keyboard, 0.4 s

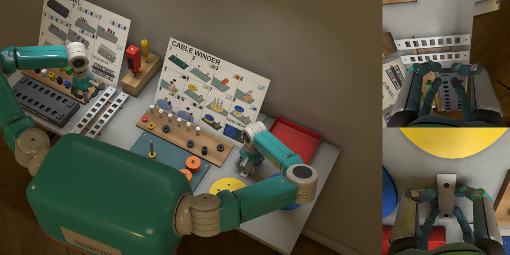R 230 1663 984, 0 100 -1, -27 1 96, 40, tips 0 -26 123, 27 0 122, 0 27 123, -27 0 123. L -372 1490 1178, 0 100 -1, 18 -1 -98, 28, tips 0 21 123, 21 0 123, 0 -21 123, -21 0 123. Base. Camera 1675, 1 82 57, 100 -1 0

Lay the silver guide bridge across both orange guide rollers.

R> a15 r45 s2 x17 thumb 0 3 -2 index -4 0 -1 middle 0 -4 -2 ring 4 0 -2
